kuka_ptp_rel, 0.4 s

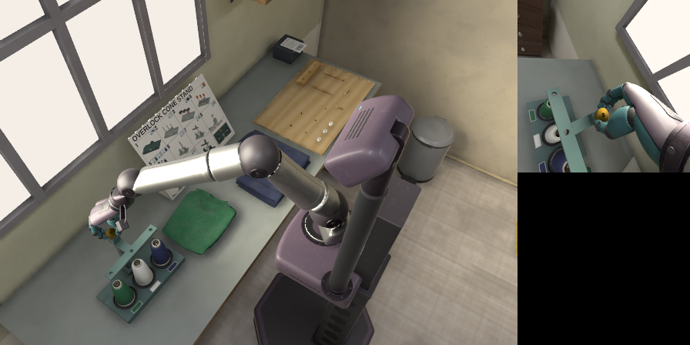R joints -44 37 -13 76 19 34 -16, 567 390 268, -3 -1 -100, 77 63 -3, 22, tips 15 29 124, 24 65 125, 6 67 124, -10 42 57, -22 41 51. Torso joints 711. Base. Camera -122 676 1363, 32 -51 -79, -84 -54 1

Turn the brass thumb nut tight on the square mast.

PTP_REL {A1 -19.83, A2 12.92, A3 -28.49, A4 -9.39, A5 -5.35, A6 18.44, A7 52.24}
GRIP(7.2)
